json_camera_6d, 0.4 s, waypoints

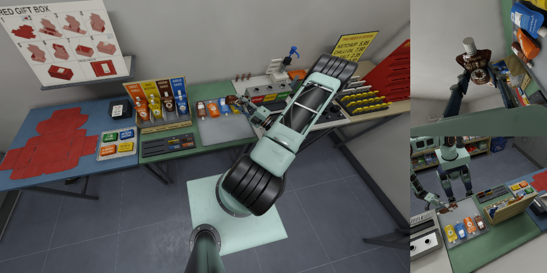R 177 -198 762, -73 -63 25, -19 54 82, 51. Base. Camera 758, 0 -50 -87
{"arm": {"position": [0.177, -0.198, 0.762], "rotation": [0.652, -0.556, 0.516, -0.188, 0.540, 0.820], "gripper": 0.051}, "base": [0.000, 0.000, 0.000]}

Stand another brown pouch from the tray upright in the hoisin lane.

{"arm": {"position": [0.176, -0.200, 0.758], "rotation": [0.634, -0.757, 0.161, 0.285, 0.422, 0.861], "gripper": 0.050}, "base": [0.000, 0.000, 0.000]}
